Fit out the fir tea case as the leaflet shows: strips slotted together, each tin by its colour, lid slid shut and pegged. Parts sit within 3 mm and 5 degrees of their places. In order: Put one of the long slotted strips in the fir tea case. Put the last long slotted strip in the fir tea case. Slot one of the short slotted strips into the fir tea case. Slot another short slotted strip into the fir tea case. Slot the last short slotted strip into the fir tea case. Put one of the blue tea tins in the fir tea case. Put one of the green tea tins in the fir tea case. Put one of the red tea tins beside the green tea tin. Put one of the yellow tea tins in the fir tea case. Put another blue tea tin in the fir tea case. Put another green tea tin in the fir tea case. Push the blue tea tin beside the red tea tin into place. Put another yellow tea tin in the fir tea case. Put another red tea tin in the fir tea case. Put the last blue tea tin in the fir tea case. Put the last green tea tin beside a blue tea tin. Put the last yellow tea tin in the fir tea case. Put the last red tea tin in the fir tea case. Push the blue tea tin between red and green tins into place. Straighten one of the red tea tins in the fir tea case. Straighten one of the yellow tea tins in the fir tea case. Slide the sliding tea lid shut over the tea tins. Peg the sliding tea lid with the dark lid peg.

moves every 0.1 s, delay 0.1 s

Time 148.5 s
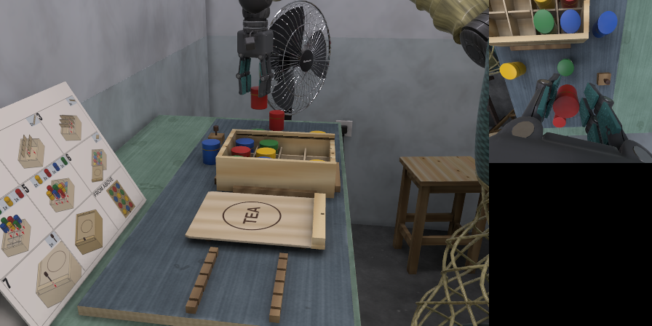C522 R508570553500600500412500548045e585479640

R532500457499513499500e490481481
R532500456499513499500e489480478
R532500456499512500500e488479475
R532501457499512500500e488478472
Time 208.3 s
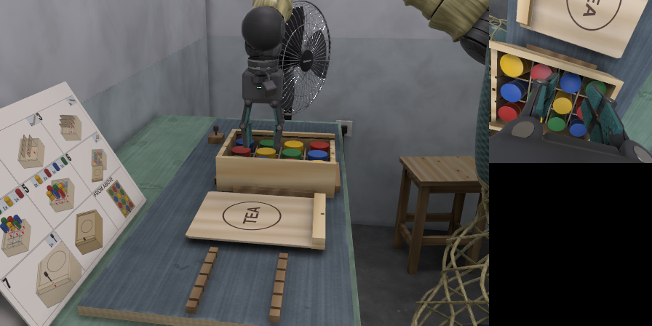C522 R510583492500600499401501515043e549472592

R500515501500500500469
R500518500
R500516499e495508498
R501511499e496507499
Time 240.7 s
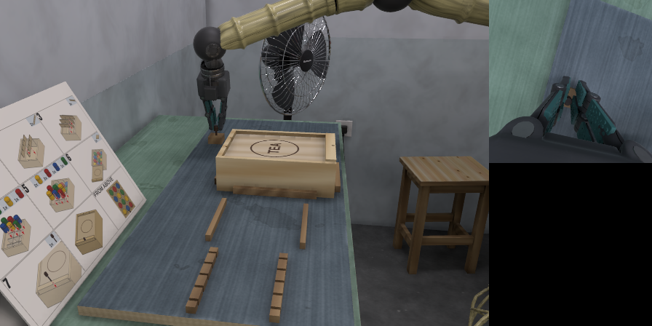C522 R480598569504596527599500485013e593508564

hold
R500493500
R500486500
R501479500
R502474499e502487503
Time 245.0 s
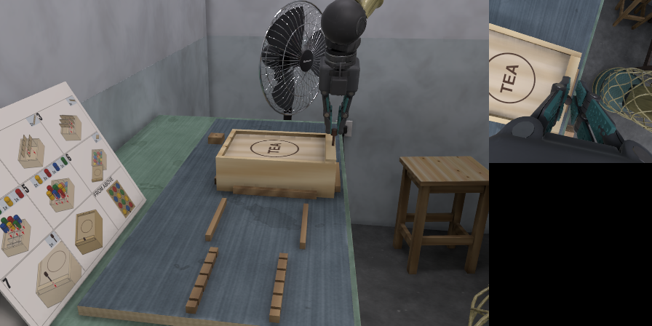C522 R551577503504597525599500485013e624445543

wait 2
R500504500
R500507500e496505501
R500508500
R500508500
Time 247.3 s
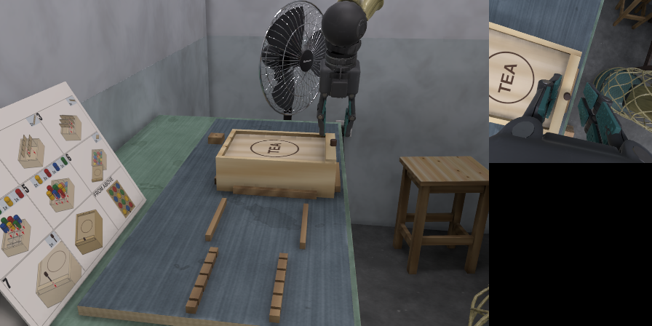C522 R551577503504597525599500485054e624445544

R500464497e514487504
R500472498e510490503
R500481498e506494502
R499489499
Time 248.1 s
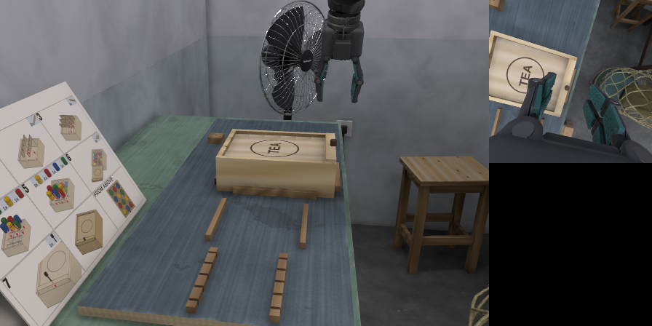C522 R551559502504597525599500485060e631438546

hold
hold
hold
hold
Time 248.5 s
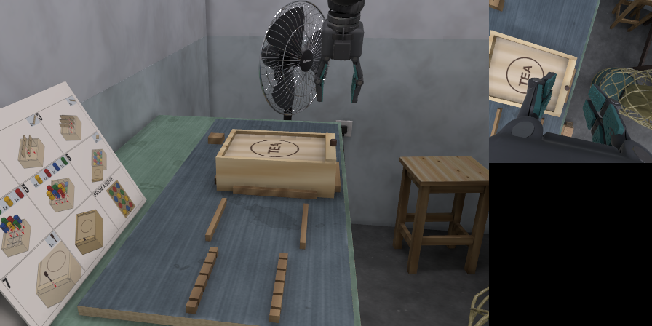C522 R551559502504597525599500485060e631439546

hold
hold
hold
hold
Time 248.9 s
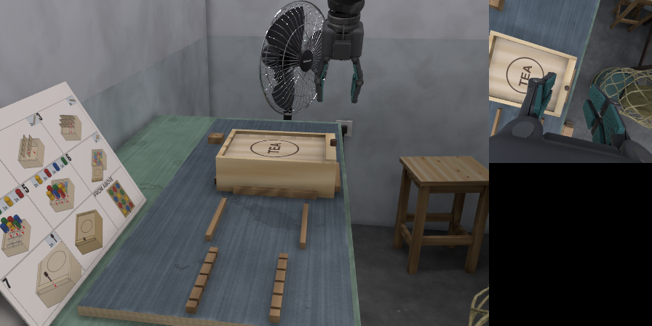C522 R551559502504597525599500485060e631439546

done
